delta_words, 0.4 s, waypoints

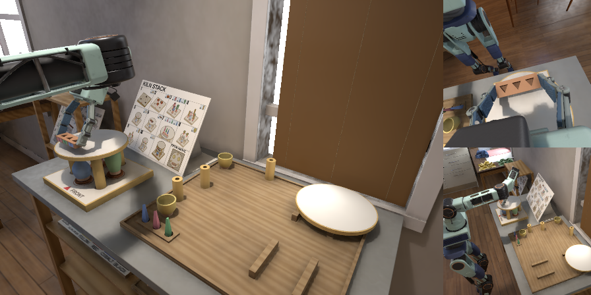R -453 350 782, -32 83 -45, -82 0 57, 104. Base. Camera 539, 1 44 90, 100 -2 0

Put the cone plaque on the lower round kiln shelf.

R down 2 close 11 B500500500
